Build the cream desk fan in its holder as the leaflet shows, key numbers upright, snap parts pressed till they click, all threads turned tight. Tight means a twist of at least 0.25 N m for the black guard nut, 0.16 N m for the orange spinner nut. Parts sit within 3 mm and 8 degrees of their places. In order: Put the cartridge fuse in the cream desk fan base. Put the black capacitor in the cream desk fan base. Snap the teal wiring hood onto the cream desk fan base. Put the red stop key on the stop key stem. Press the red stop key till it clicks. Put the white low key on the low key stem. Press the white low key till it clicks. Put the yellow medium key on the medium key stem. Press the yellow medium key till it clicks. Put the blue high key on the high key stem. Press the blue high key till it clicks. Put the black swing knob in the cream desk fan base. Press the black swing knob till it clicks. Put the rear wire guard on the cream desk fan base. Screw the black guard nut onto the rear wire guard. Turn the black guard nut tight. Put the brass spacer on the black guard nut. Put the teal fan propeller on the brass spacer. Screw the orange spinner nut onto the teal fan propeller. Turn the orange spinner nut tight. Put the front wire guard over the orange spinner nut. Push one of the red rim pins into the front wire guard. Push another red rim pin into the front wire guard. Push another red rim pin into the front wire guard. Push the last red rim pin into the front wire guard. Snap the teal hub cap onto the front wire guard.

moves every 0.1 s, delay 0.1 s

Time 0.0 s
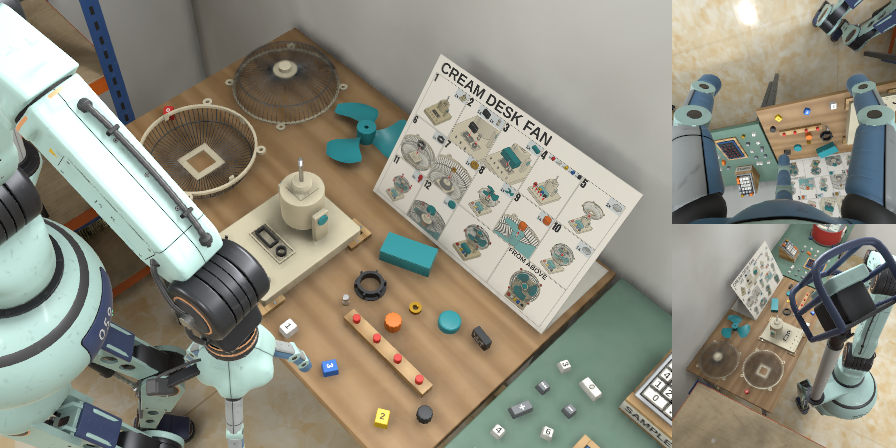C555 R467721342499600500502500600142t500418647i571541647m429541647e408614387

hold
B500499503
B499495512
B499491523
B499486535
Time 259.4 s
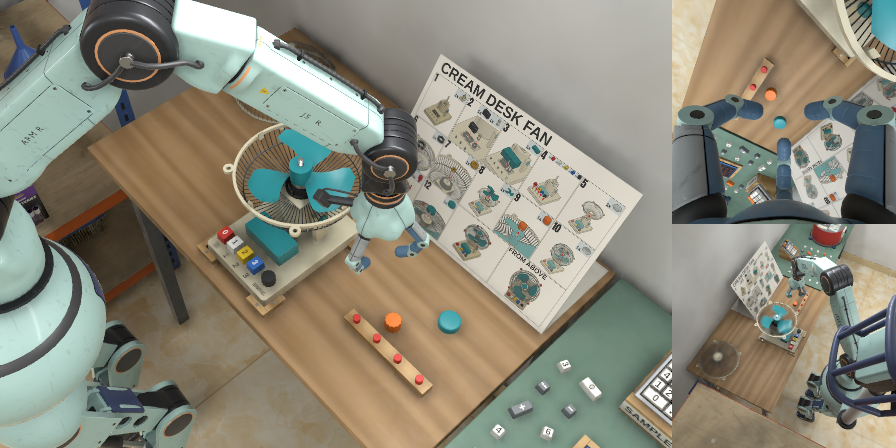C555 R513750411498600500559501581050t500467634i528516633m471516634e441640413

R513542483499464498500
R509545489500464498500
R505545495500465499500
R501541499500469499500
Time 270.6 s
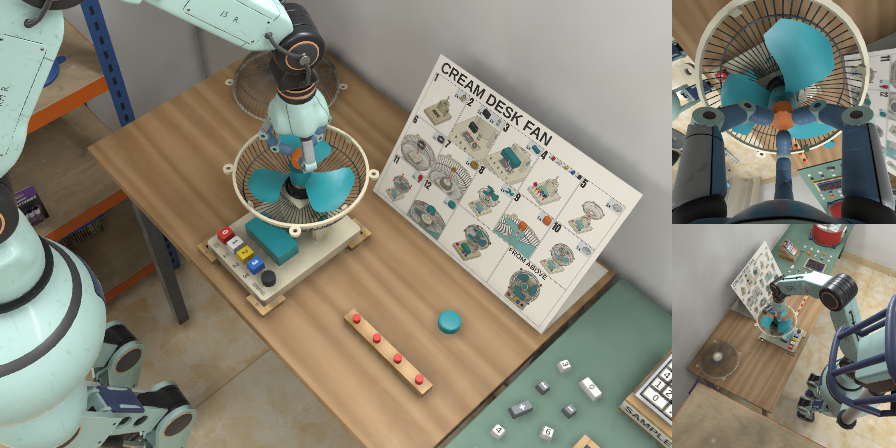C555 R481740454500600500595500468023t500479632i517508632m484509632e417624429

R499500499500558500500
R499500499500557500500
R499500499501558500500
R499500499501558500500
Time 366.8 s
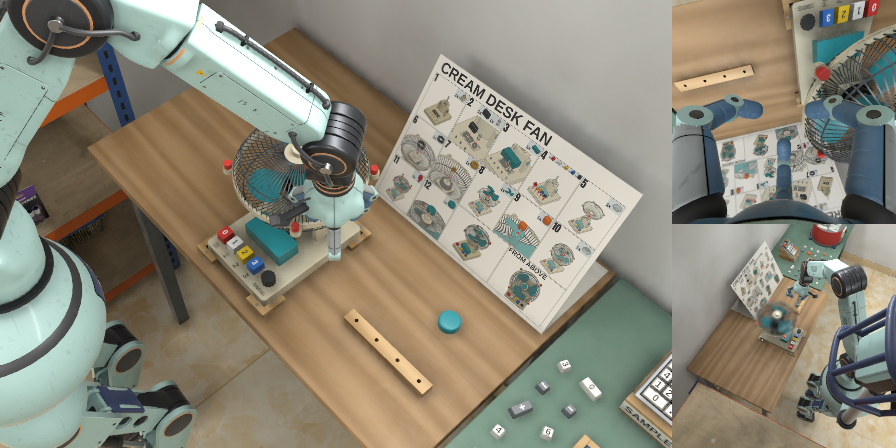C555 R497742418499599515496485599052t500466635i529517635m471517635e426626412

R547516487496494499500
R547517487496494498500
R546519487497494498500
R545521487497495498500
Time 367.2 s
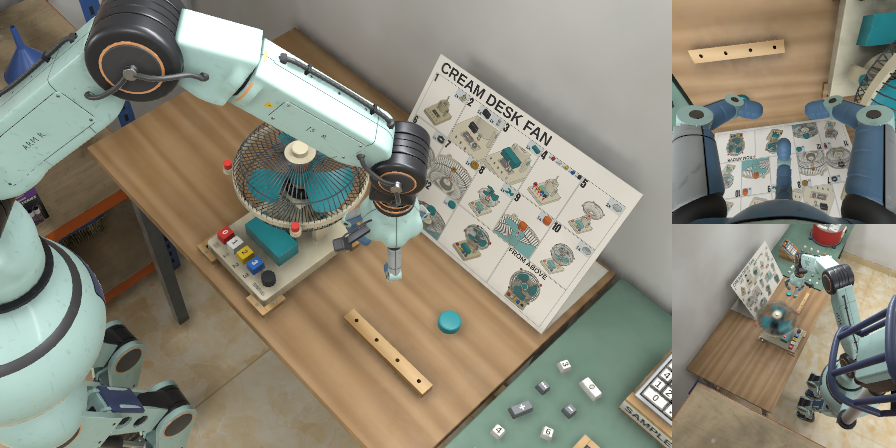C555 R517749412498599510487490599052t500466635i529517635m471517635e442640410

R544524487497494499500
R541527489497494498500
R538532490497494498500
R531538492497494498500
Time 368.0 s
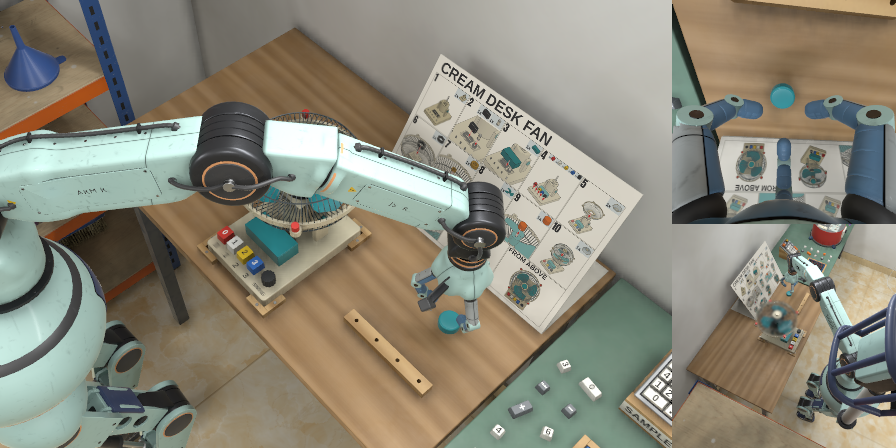C555 R544777404499600501470499596052t500466635i529517635m471517635e463683406

R500515500
R501507500
R500504500
R500502500500499500500
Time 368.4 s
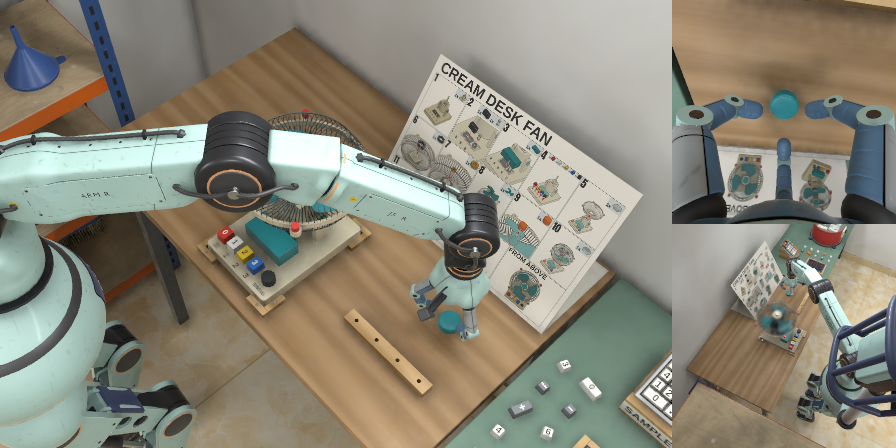C555 R545783404500600500469501595052t500466635i529517635m471517635e464687407

R500500500
hold
hold
hold
R500506500
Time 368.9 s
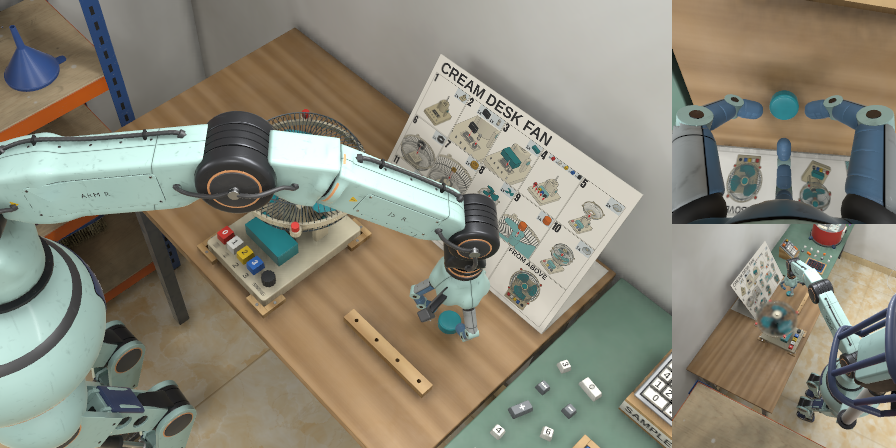C555 R545783404500600500468501595052t500466635i529517635m471517635e464687407

R500513500
R500517500
R500517500
R500512500
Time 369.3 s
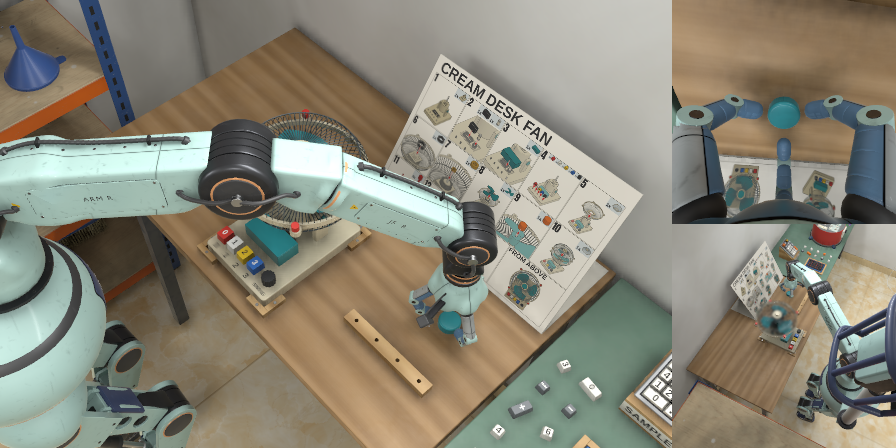C555 R545789404500600500468500595052t500466635i529517635m471517635e465691407

R500507500
R500504500
R500502500
hold
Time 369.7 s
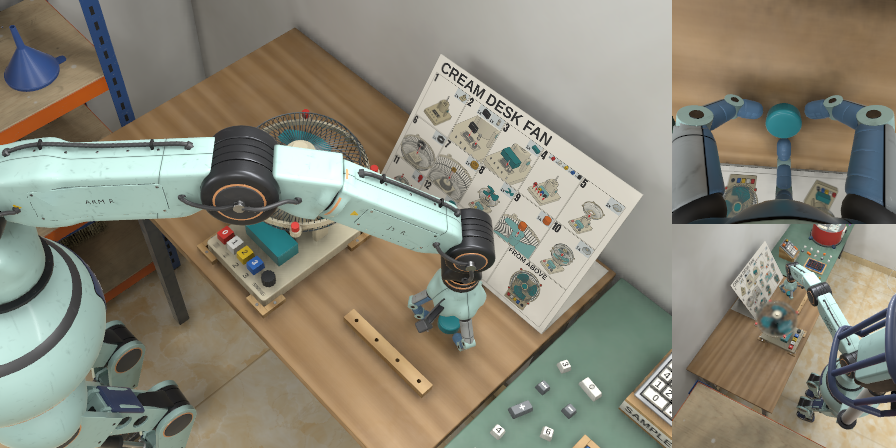C555 R545792404500600500468500595052t500466635i529517635m471517635e465694407

hold
R500500500
hold
hold
Rt500506498i496498498m505497498
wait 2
Ri495497499m505497499
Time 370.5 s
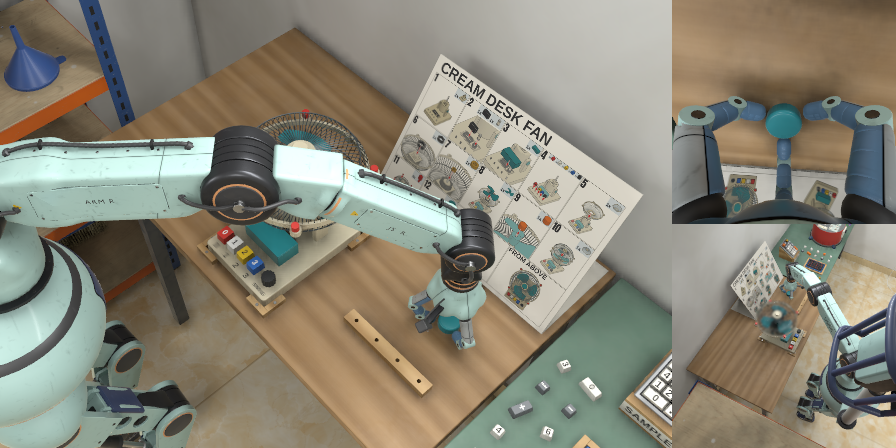C555 R545792404500600500468501595044t500471633i527515633m474515633e465694407

Ri495497500m505497500
Rt500497501
Rt500502500i499500500m501500500
Rt500506498i496498497m503498497
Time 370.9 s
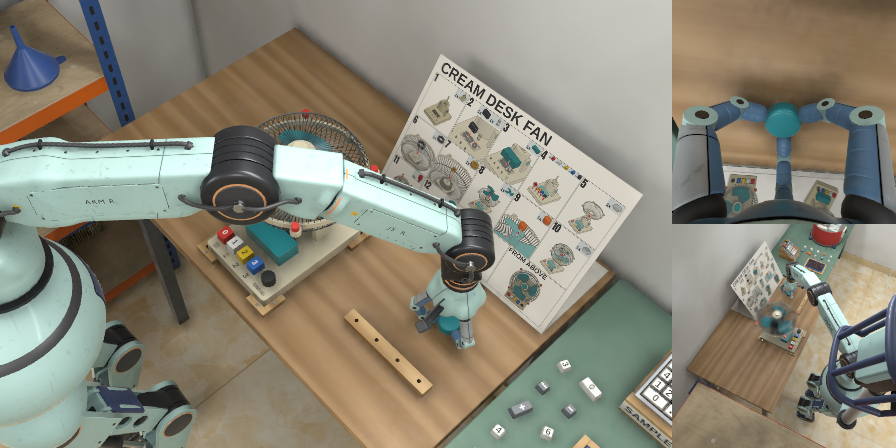C555 R545792404500600500468501595037t500471633i523513633m478512633e465694407

Rt500509497i493496496m507496496
Rt500508496i491495494m509495494
R500494500t500507497i491495495m509495495
R500484500
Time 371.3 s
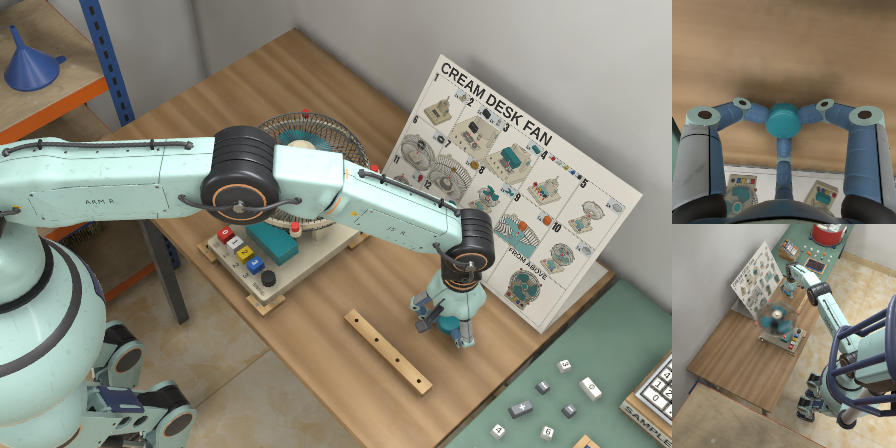C555 R545792404500600500468501595034t500474632i522513632m479512632e465694407

R500471500
R499458501
R496452503
R492451506500499501500
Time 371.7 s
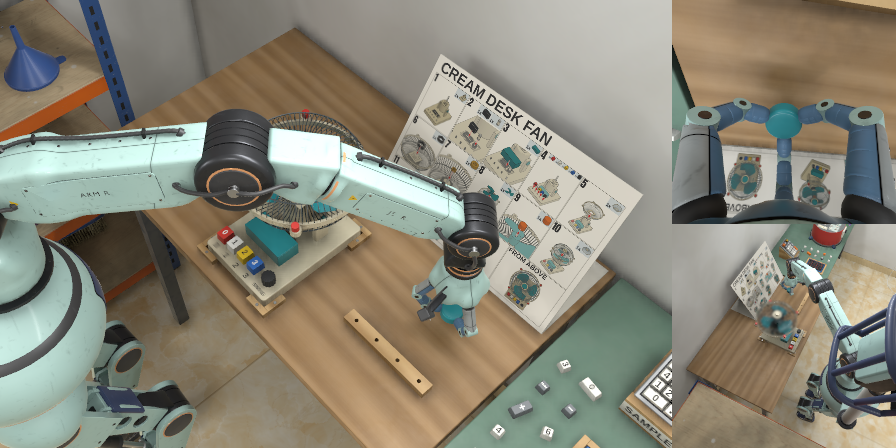C555 R545780404501600500468501595034t500474633i522513632m479512632e463684407

R486452511
R480455516
R474458521500499500500
R470463524
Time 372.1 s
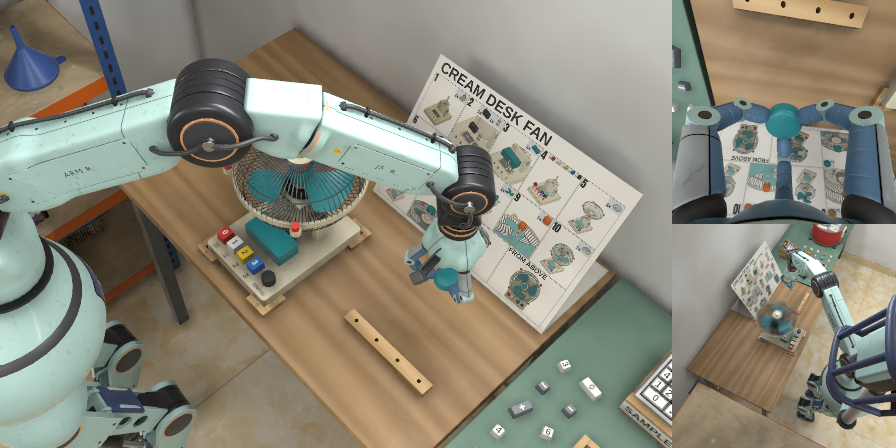C555 R539759409501600500467501594034t500474633i522513632m479512632e457665410

R467468526500499501500
R465473528
R463476529501499501500
R462478530
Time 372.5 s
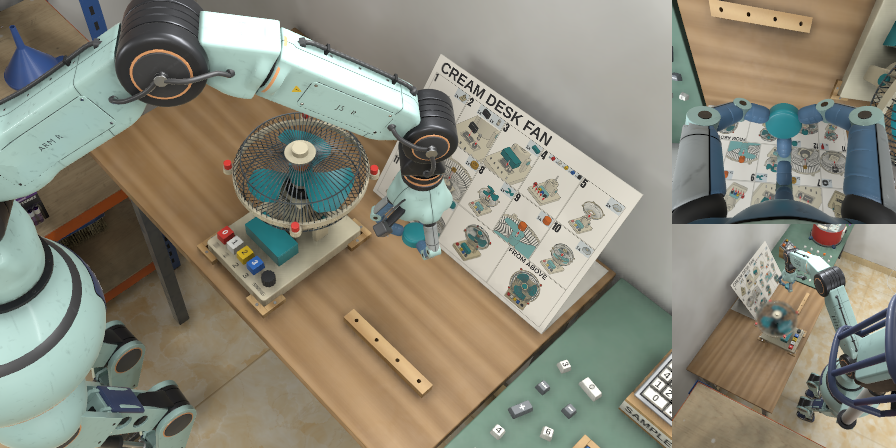C555 R525745420501600499466501594034t500474633i522513632m479512632e445645416

R462480531i491496495m508496496
R462480531500499502500
R462479531
R463480530500499501500
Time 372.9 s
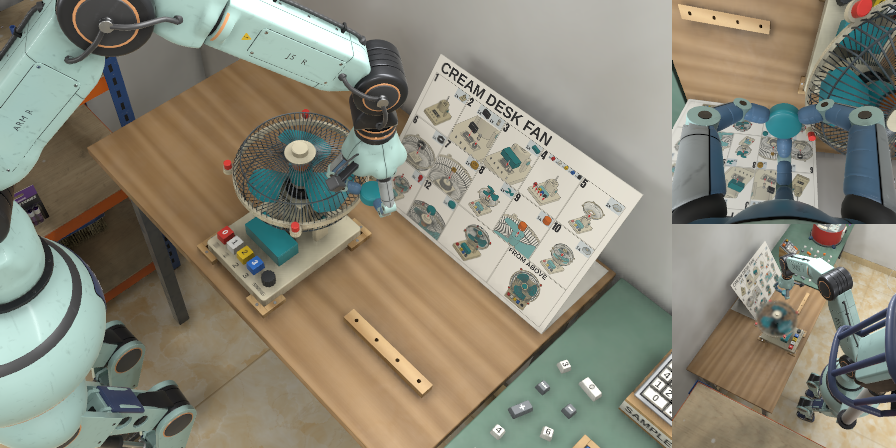C555 R508735433501600500464500593034t500474632i521513632m479513632e431632421

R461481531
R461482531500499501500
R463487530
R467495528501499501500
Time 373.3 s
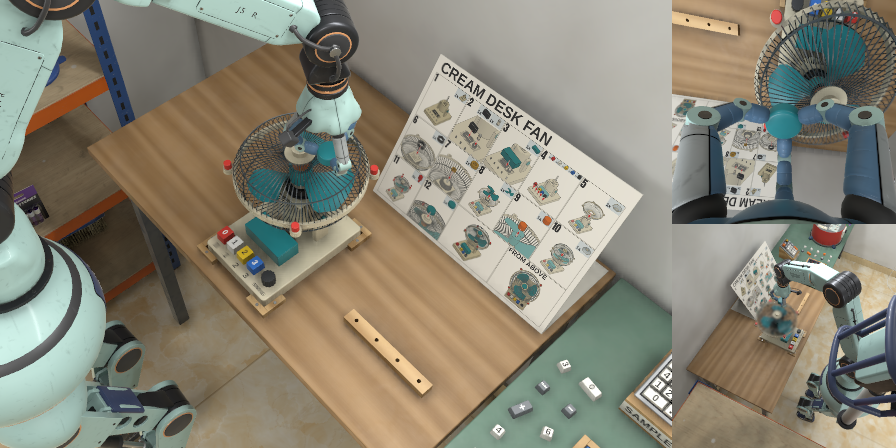C555 R491727446501600500463501593034t500474632i521513632m479513632e417623424

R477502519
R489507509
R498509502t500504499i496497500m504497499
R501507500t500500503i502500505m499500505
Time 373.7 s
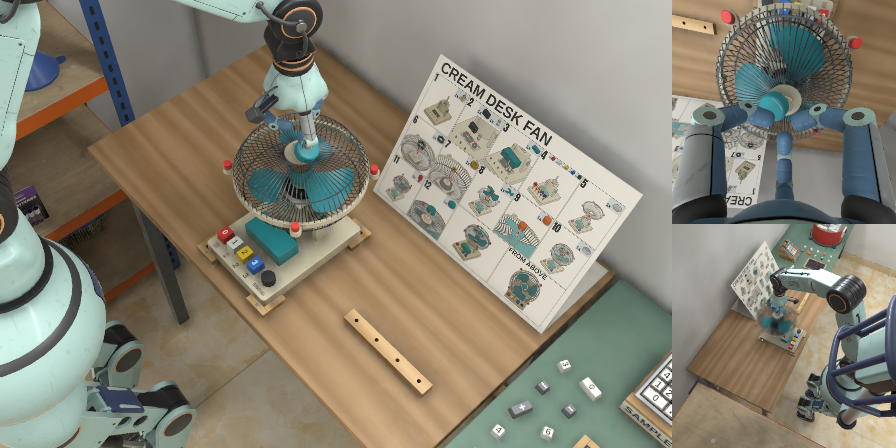C555 R480727454500600500462500593019t500480630i514509627m486509628e411620426

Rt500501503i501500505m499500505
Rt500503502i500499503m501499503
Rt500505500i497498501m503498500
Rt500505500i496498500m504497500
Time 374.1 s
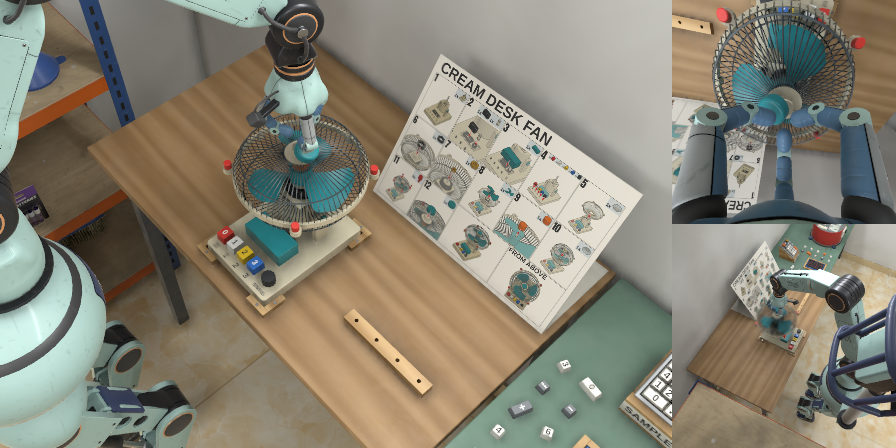C555 R480729454500600500462500593017t500482632i514508632m486508633e412620426

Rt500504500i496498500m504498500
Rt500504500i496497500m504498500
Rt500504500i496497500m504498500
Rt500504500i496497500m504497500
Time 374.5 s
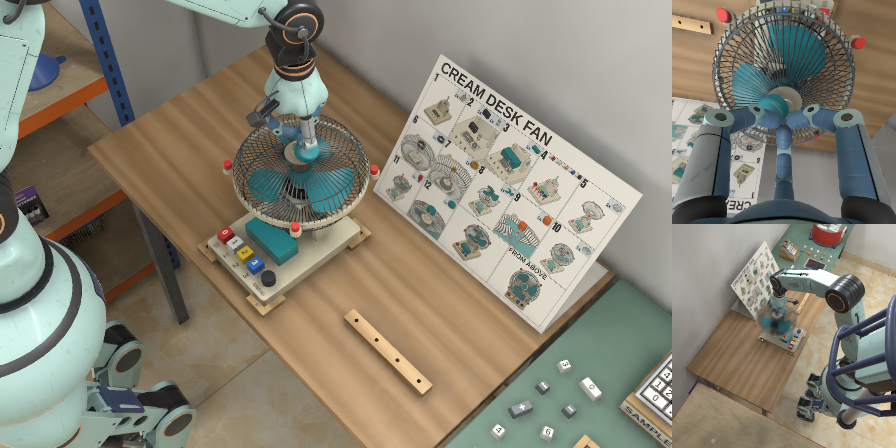C555 R481728454500600500462500593006t500488632i510506632m491505632e412620426

Rt500495500i505503500m494503500
R501498500501502501500t500482501i516510500m483510500
R502496499501504503500t500477502i520512501m479512501
R503496497502507506500t500484501
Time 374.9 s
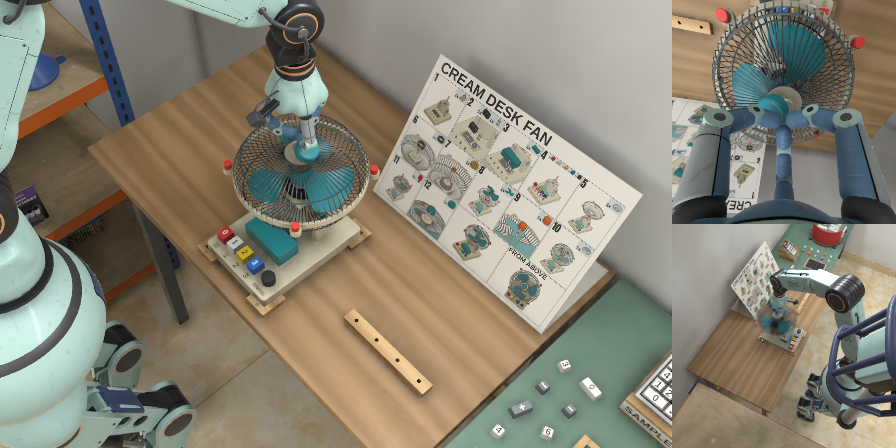C555 R481728455499600501463499593015t500483633i513507632m487507633e412620426

R504497497503510508500
R506499496504512510500
R506500496504512510500t500499500
R506501496504513511500
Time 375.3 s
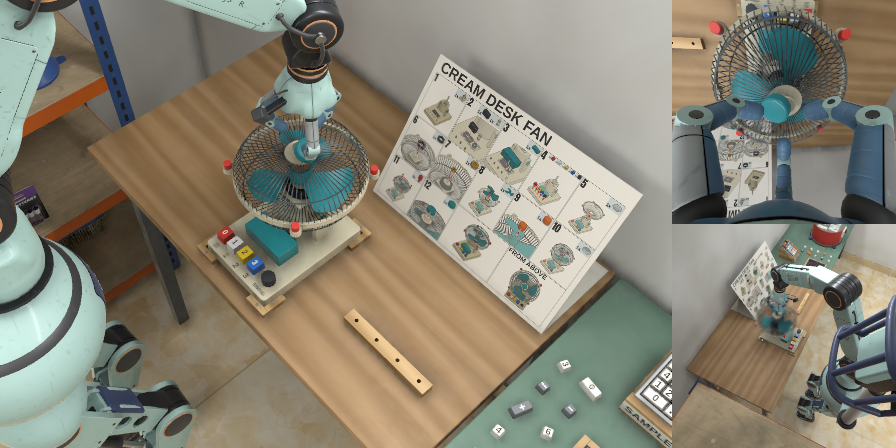C555 R482727453489599506477492597049t500467634i528516634m472516634e417623426

R506502496504513511500
R506503495505512510500
R505503496504511509500
R504503497503510508500
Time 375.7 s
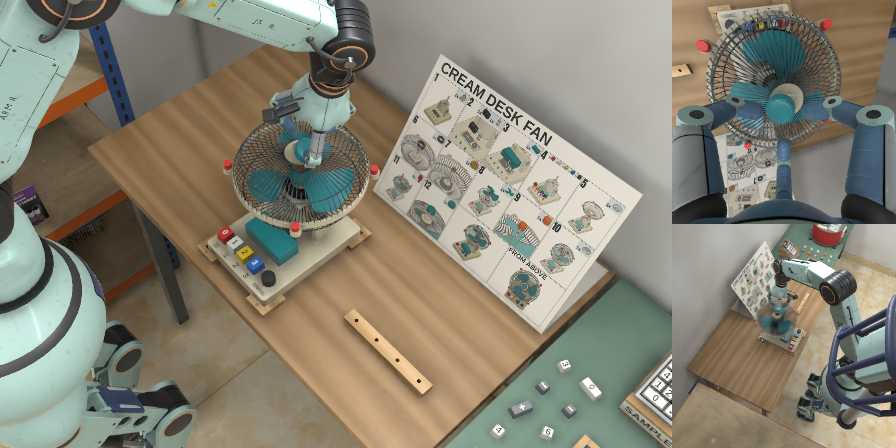C555 R484727452475596516498483599050t500467634i528516634m471516634e425627424

R503502498503507506500
R501502498502504504500
R501501499501503502500
hold
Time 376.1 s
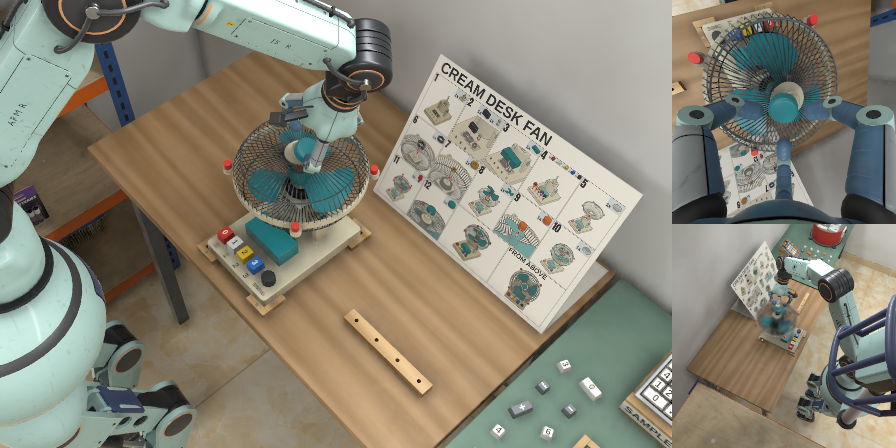C555 R485728451468592522511480597050t500467634i528516634m471516634e429630423

R500500500
hold
hold
R500503500501498502500
R500506501502496504500
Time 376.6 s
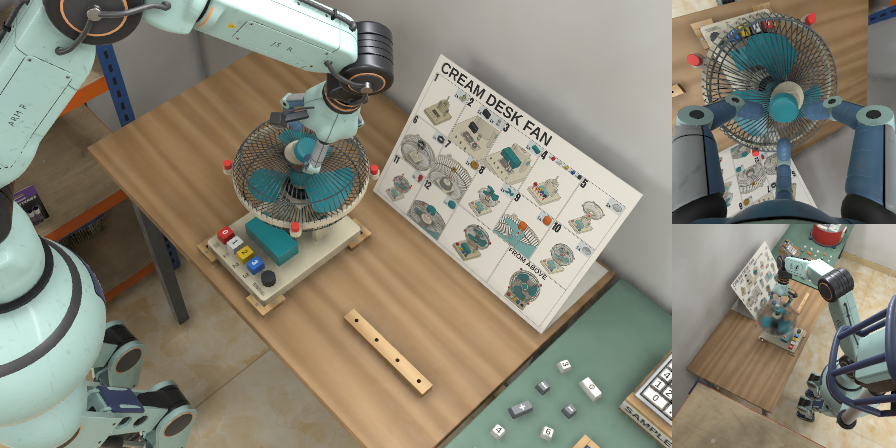C555 R485728451468592523512480597050t500467634i528516634m471516634e429631422

R499509502502497503500
R498509503
R496508503
R496507502
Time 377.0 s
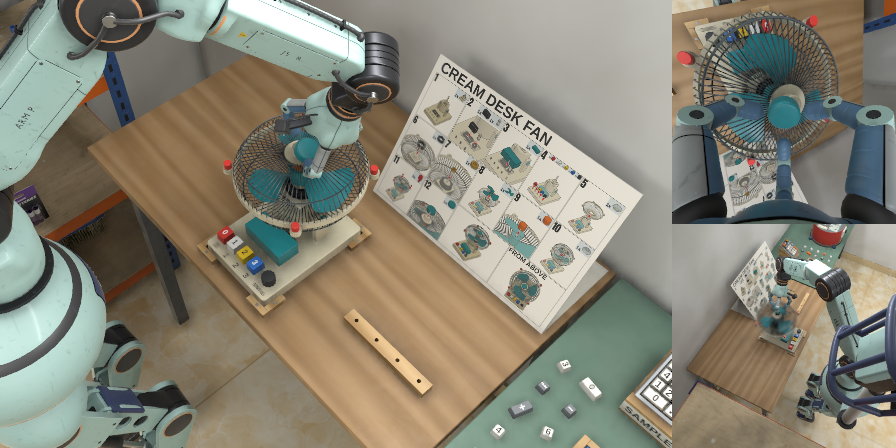C555 R485732452463590524510478597050t500467634i528516634m471516634e433633423

R498506501
R499505501
R499503501
hold
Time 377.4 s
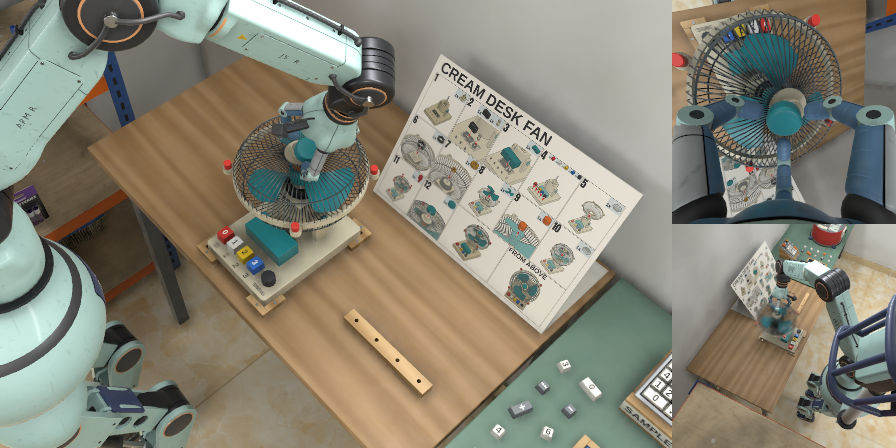C555 R484734452463590524510478597050t500467634i528516634m471516634e433634423

hold
R500500500
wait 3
Rt500505499i496498499m504498499
hold
Rm504498499
Ri495497499m505497499
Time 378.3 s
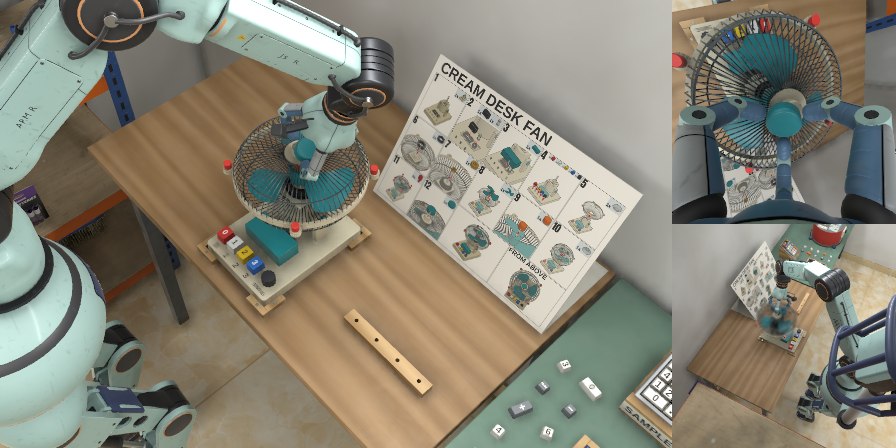C555 R483735453464590524510478597044t500471633i526515633m474515633e433634424

Rm505497500
Rt500507500i496497500m505497500
Rt500506500i500499500m501500500
Rt500501499i498499499m503499498
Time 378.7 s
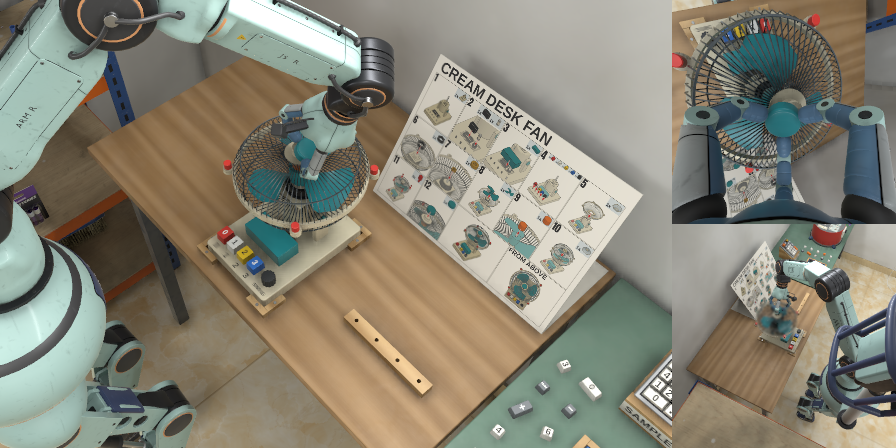C555 R483735453464590524510478597036t500473633i522513633m478513633e433634424

Rt500502497i493496496m506496496
Rt500505496i489494494m510493494
hold
R500498499t500506497m509495495
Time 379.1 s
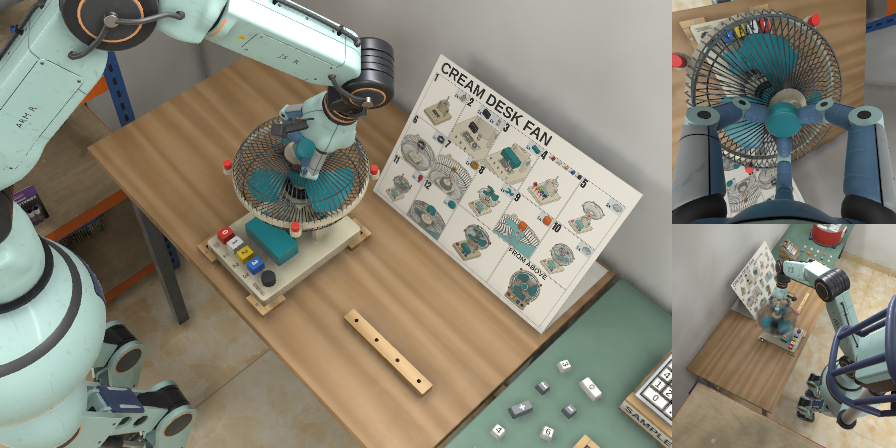C555 R483735453464590524510478597034t500474632i521512632m479512632e433634424

R501496499
R502493499
R501492500499500498500
R499494501496500494500
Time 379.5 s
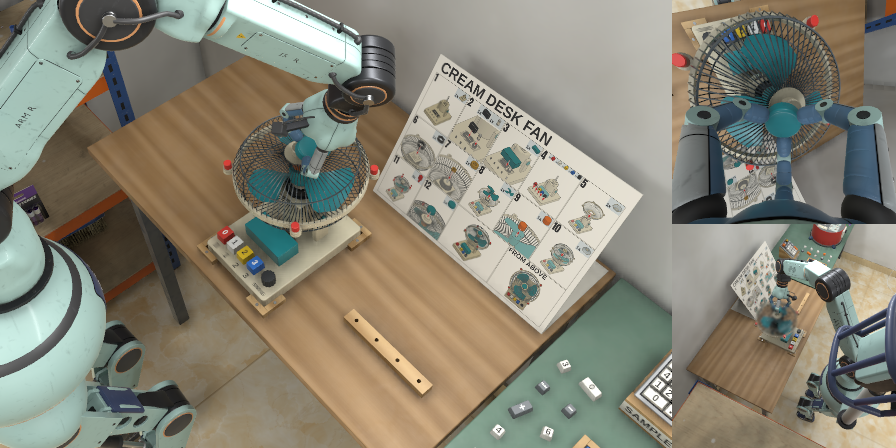C555 R484733452464590524510478597034t500474632i521512632m479512632e432633423

R496495502493500490500
R495495503492500488500
R495495503492500488500
R495496504492500488500
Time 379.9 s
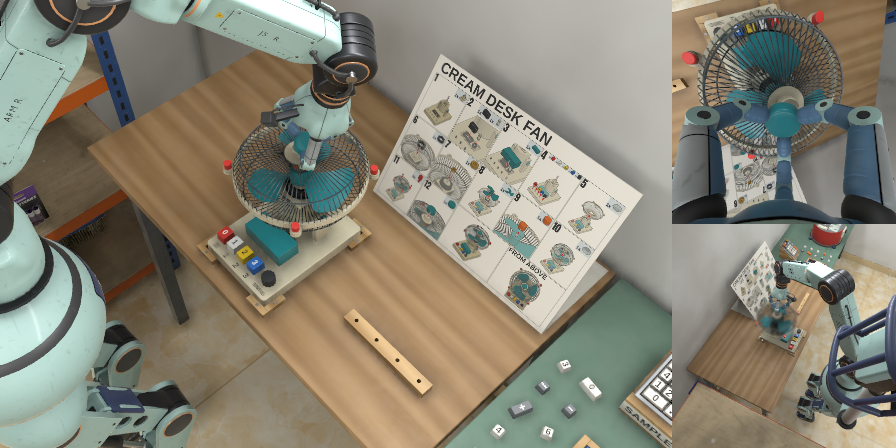C555 R483731453476596516508485599034t500474632i521512632m479512632e425628424

R494496504492500488500
R494497504492500489500
R495498503494500491500
R496498502496500493500
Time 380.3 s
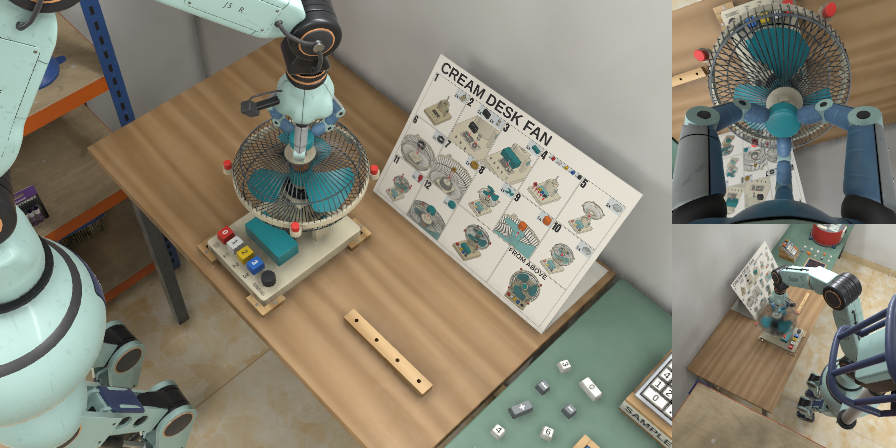C555 R481729454493600505506496600034t500474632i521512632m479512632e415622426

R497498501497500496500
R499500501
hold
hold
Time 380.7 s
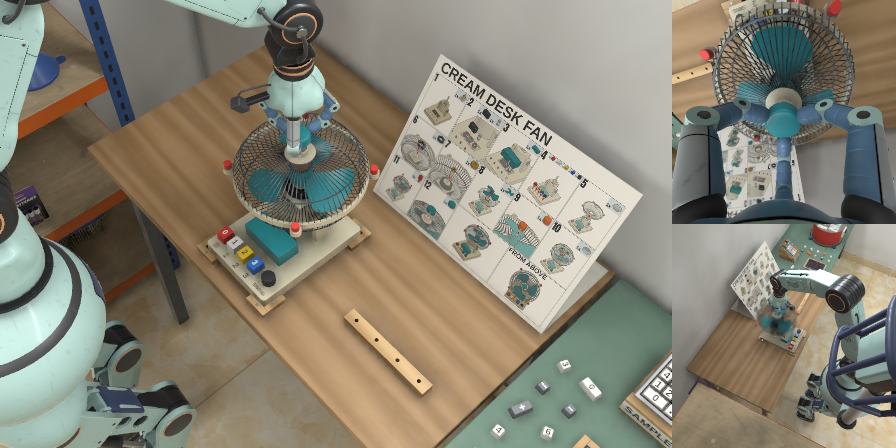C555 R480729454500600500506500600034t500474632i521512632m479512632e412620426

hold
hold
R500502500
R500504501
R500505501
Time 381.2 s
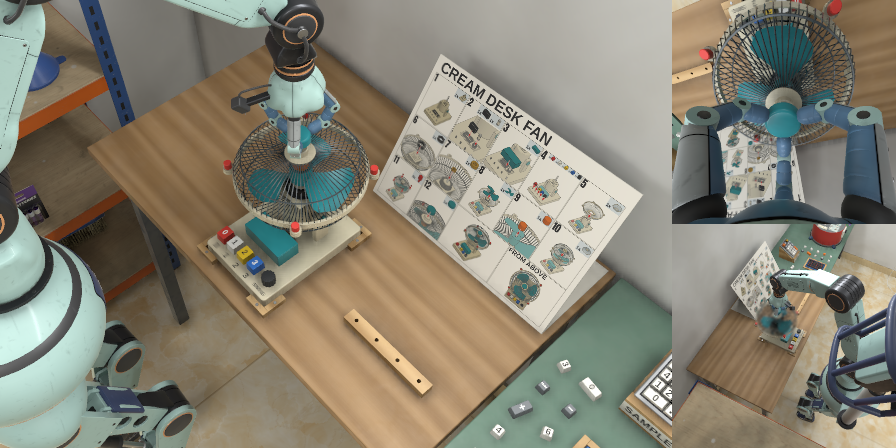C555 R480729454500600500506500600034t500474632i521512632m479512632e412620426

R500504500
R500504500
R500505500
R500505500
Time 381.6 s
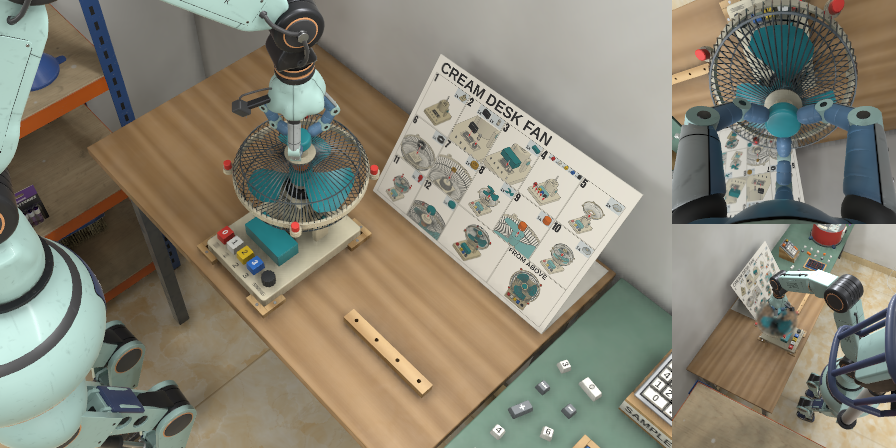C555 R480731455500600500506500600034t500474632i521512632m479512632e413621427

R500505500
R500505500
R500504500
R500504500
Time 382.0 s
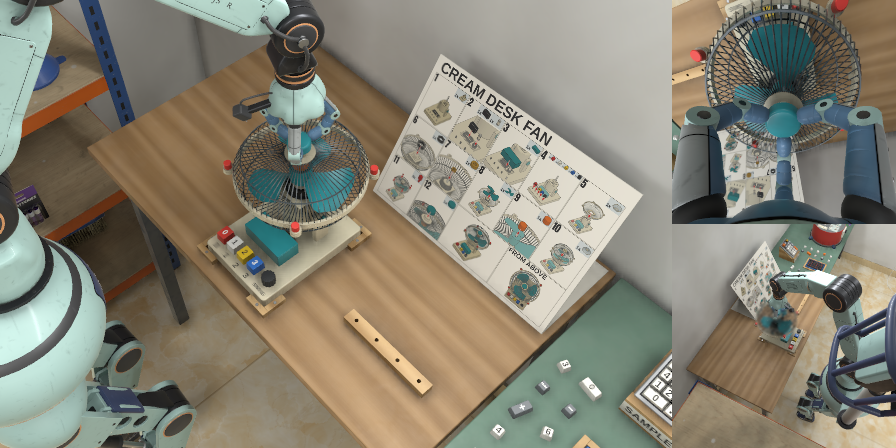C555 R480733455500600500506500600034t500474632i521512632m479512632e414622427

R500504500
R500504500
R500505500
R500504500
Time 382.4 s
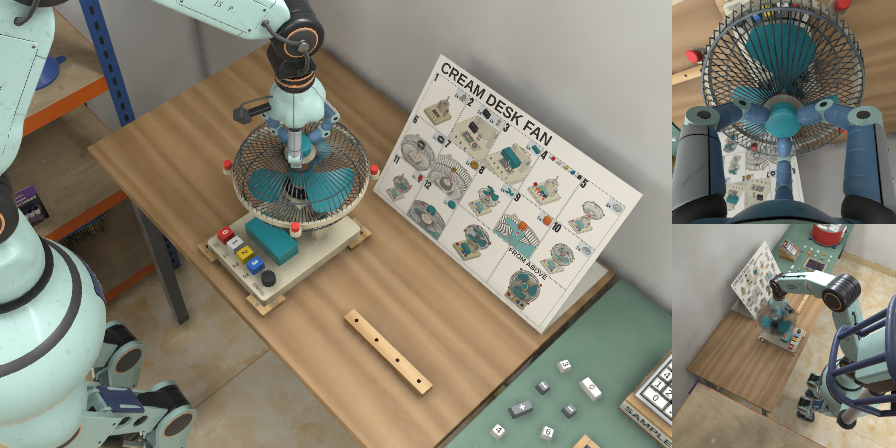C555 R480735455500600500506500600034t500474632i521512632m479512632e415622428

R500504500i490496495m509496496
R500503500
R500503500
R500504500
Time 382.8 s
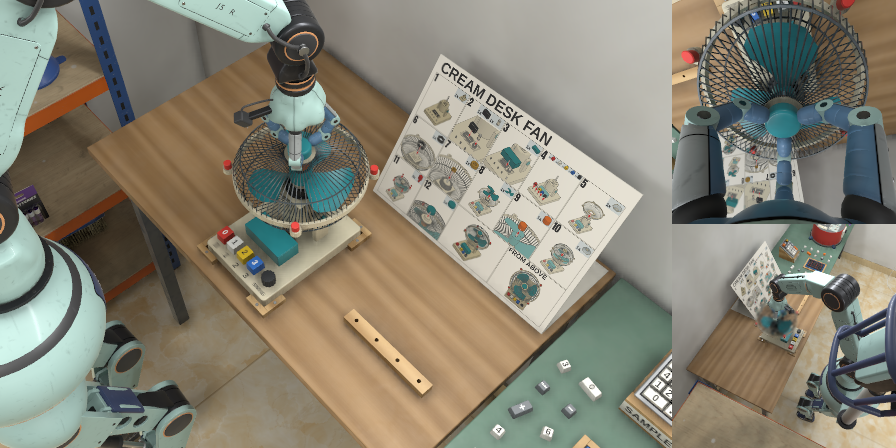C555 R480736455500600500506500600034t500474632i521513632m479512632e415623428

R500506500
R500507500
R500507500
R500507500
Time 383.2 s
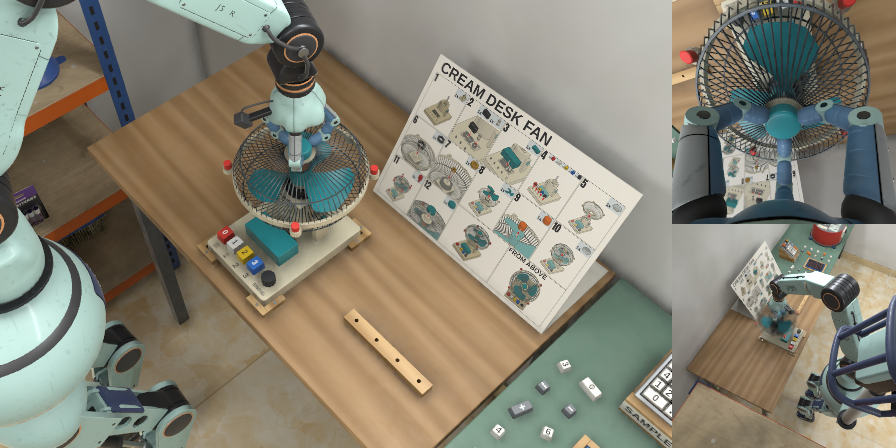C555 R480737455500600500506500600034t500474631i521513631m479513632e416623428

R500509500
R500510500
R499510500i492495497m509494496
R500500500
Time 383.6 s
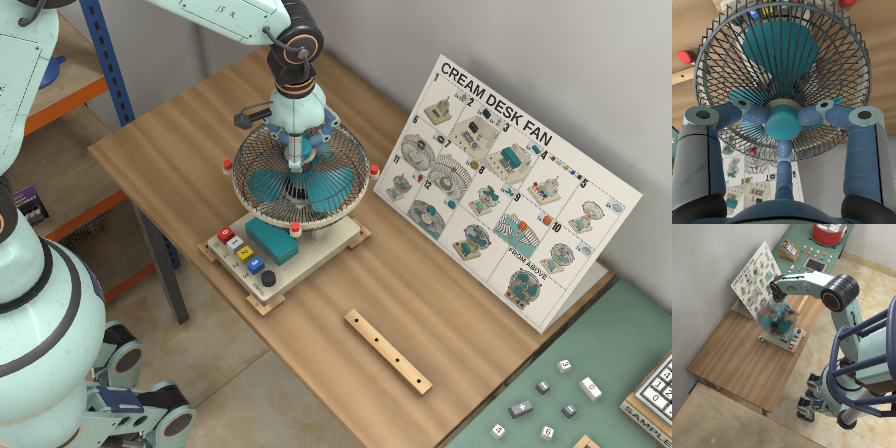C555 R481738455500600500506500600034t500474631i521513631m479512631e416623428

hold
hold
hold
hold
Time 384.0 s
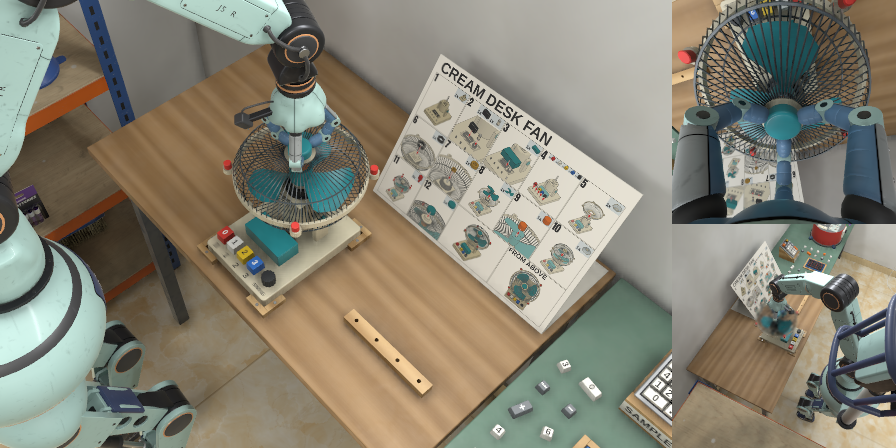C555 R481738455500600500506500600034t500474632i521512631m479512631e416623428

hold
R499500500t500503499i496497498m505497498
R499499500t500501500i499500500m501500500
Rt500498500i502501500m498501500
R500497499t500496500i504502500m497502500
R498489498t500493502i509505506m491505506
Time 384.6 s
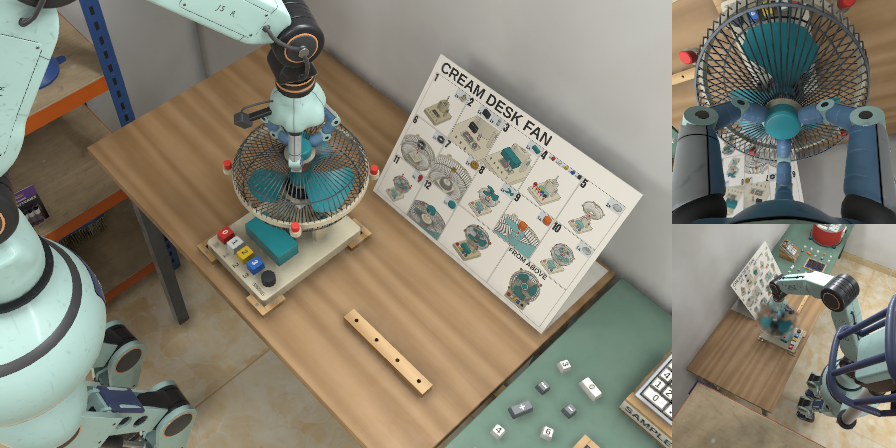C555 R480737455500600500506500600037t500472632i522513632m477513632e416623428

R495480495t500490509i514508513m485509513
R486474487t500489512i512507512m488507512
R477471479t500493509
R472471474
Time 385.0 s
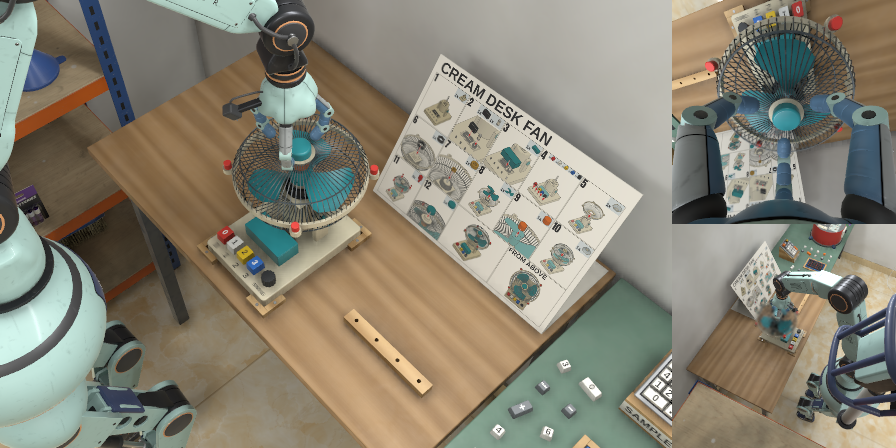C555 R476728451500600500506500600068t500460643i536521644m463521645e410619425

R469472472
R468474470499500500500
R468476470t500498500
R471479473
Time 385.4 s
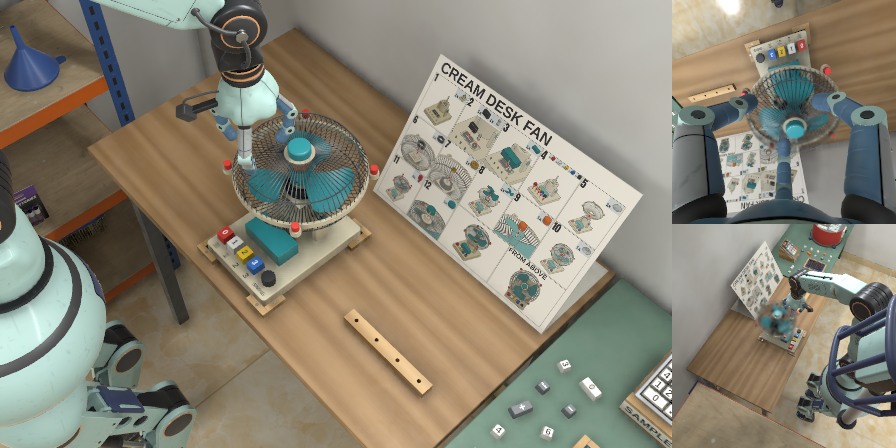C555 R463716438501600500506499600070t500458645i537522645m463522646e392611417

R474483476
R482492484
R491501491
R498503497
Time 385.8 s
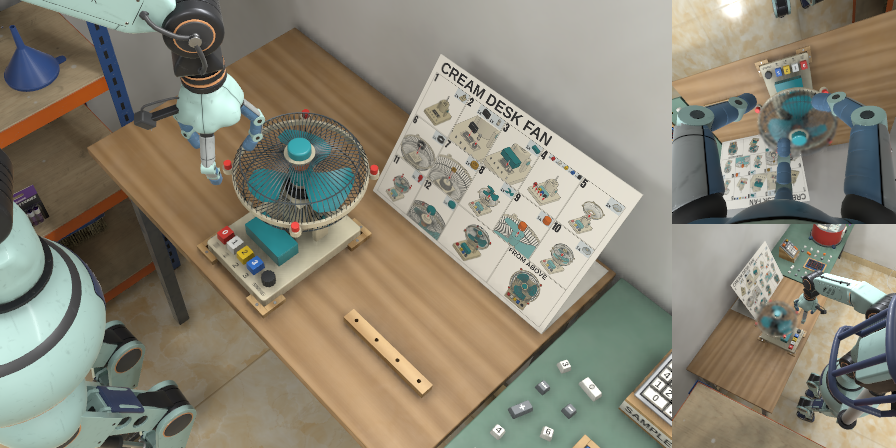C555 R453710429501600500506500600070t500457645i537522645m463522646e377609412

hold
hold
hold
hold
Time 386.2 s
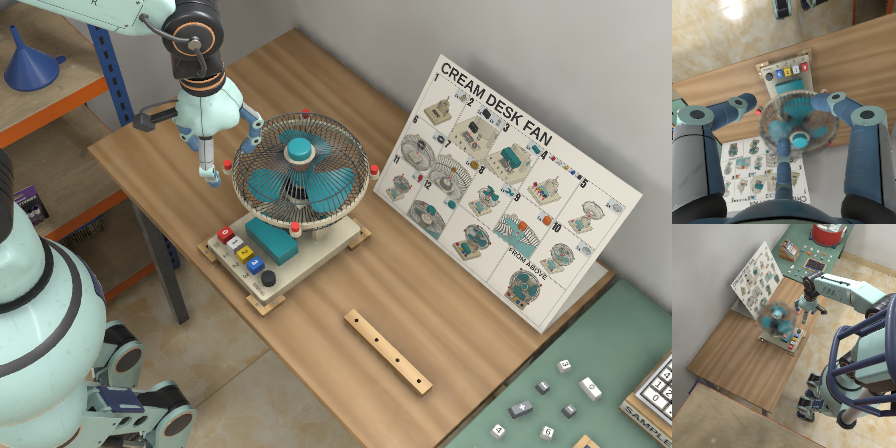C555 R453711429500600500506500600070t500457645i537522645m463522646e377609412

hold
hold
hold
hold
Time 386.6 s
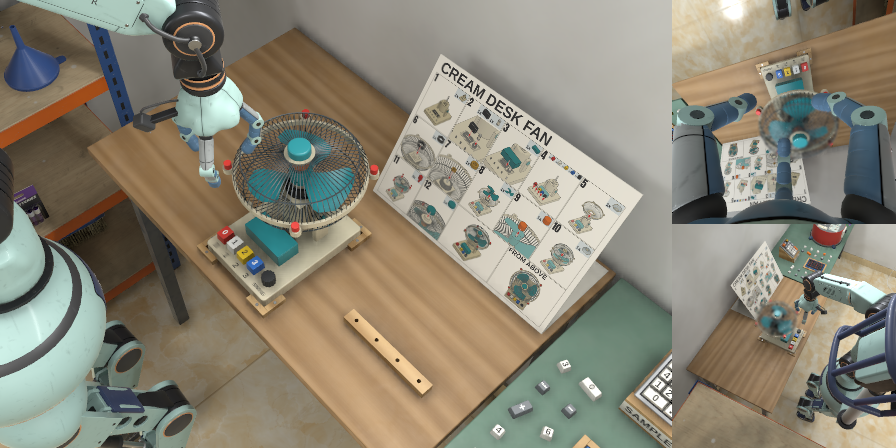C555 R453711429500600500506500600070t500457645i537522645m463522646e377609412

hold
hold
hold
hold
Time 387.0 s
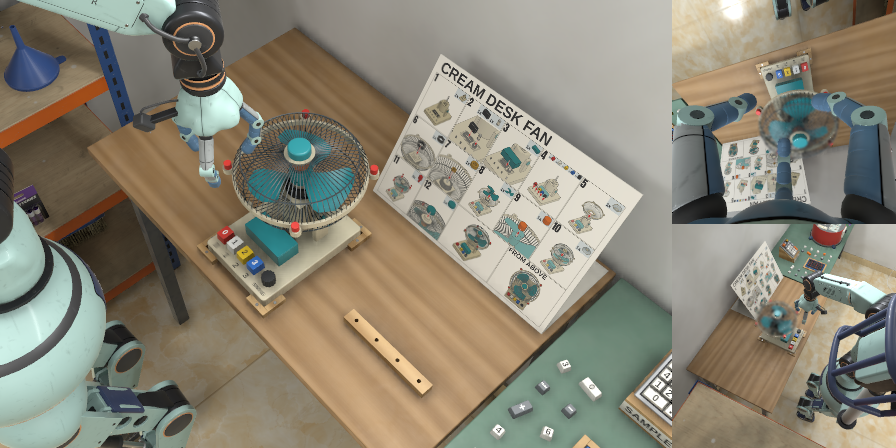C555 R453711429500600500506500600070t500457645i537522645m463522646e377609412

done
